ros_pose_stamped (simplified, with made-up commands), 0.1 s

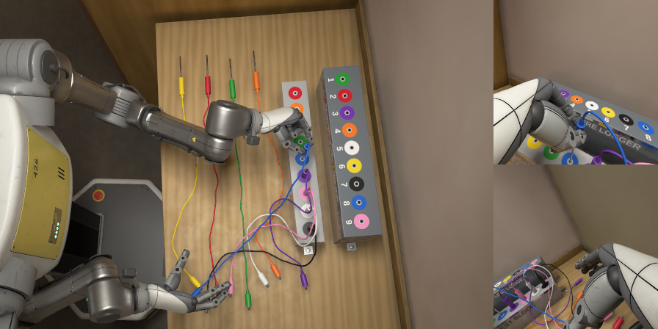R 407 -113 213, 54 67 -50, 78 -63 0, 104, tips 9 -10 133, 25 112 135, 7 113 135, -11 113 131. L 641 198 199, 56 -46 -69, -69 -72 -7, 2, tips 16 -38 134, 17 -64 136, 7 -49 68, -11 -46 60. Base. Camera 512 -169 1460, -1 24 -97, 100 2 -1
right_pose: {position: {x: 0.4073, y: -0.1128, z: 0.2125}, orientation: {x: -0.782, y: -0.374, z: -0.449, w: 0.214}}
right_gripper: {position: 0.1037}
right_thumb: {thumb_x: 0.0088, thumb_y: -0.0100, thumb_z: 0.1331}
right_index: {index_x: 0.0249, index_y: 0.1123, index_z: 0.1349}
right_middle: {middle_x: 0.0065, middle_y: 0.1127, middle_z: 0.1353}
right_ring: {ring_x: -0.0114, ring_y: 0.1131, ring_z: 0.1313}
left_pose: {position: {x: 0.6412, y: 0.1981, z: 0.1991}, orientation: {x: 0.848, y: -0.356, z: 0.376, w: 0.115}}
left_gripper: {position: 0.0020}
left_thumb: {thumb_x: 0.0165, thumb_y: -0.0382, thumb_z: 0.1343}
left_index: {index_x: 0.0168, index_y: -0.0641, index_z: 0.1361}
left_middle: {middle_x: 0.0070, middle_y: -0.0485, middle_z: 0.0676}
left_ring: {ring_x: -0.0112, ring_y: -0.0464, ring_z: 0.0599}
base: {forward: 0.0000, left: 0.0000, turn_left: 0.000}

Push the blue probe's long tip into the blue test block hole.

right_pose: {position: {x: 0.4073, y: -0.1129, z: 0.2125}, orientation: {x: -0.783, y: -0.374, z: -0.449, w: 0.215}}
right_index: {index_x: 0.0249, index_y: 0.1122, index_z: 0.1349}
right_middle: {middle_x: 0.0065, middle_y: 0.1127, middle_z: 0.1354}
right_ring: {ring_x: -0.0114, ring_y: 0.1130, ring_z: 0.1314}
left_pose: {position: {x: 0.6412, y: 0.1982, z: 0.1906}, orientation: {x: 0.848, y: -0.356, z: 0.376, w: 0.116}}
left_gripper: {position: 0.0000}
left_thumb: {thumb_x: 0.0195, thumb_y: -0.0539, thumb_z: 0.1287}
left_index: {index_x: 0.0193, index_y: -0.0484, index_z: 0.1305}
left_middle: {middle_x: 0.0069, middle_y: -0.0481, middle_z: 0.0680}
left_ring: {ring_x: -0.0115, ring_y: -0.0456, ring_z: 0.0606}
